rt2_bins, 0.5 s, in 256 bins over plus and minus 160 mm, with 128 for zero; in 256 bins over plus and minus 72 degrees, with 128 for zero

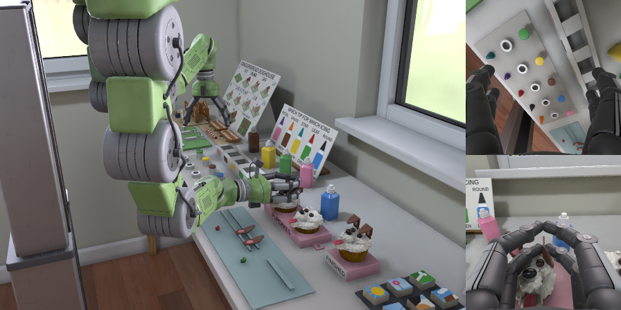R 521 97 94, 99 1 -11, 1 -100 0, 0, tips 19 -7 146, 18 7 146, -18 8 146, -18 -8 147. L 415 539 167, 0 0 -100, 86 -50 0, 126, tips 18 74 147, 18 -74 147, -18 -74 147, -18 74 147. Base. Camera -33 -890 639, 33 87 -37, 93 -36 -2

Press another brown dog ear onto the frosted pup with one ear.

0 128 125 146 128 130 128 255 128 128 128 128 128 128 128 128 128 128 128 128 128 128 128 128 128 128 0 128 128 128 128 128 128 128 128 128 128 128 128 128 128 128
